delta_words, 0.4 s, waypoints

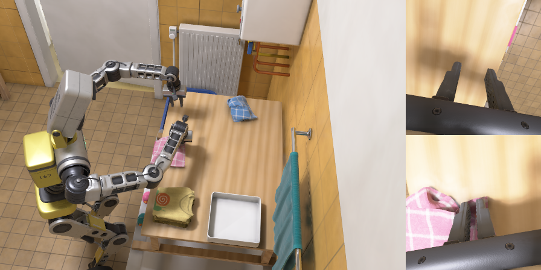R -44 1641 1262, 0 94 34, 100 1 -2, 11. L -70 1547 1433, 11 99 -1, -99 11 11, 36. Base. Camera 2484, 3 78 62, 100 -4 0

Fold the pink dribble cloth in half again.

R left 1 up 21 near 4 tipaway 0 close 3 L right 0 B500500500
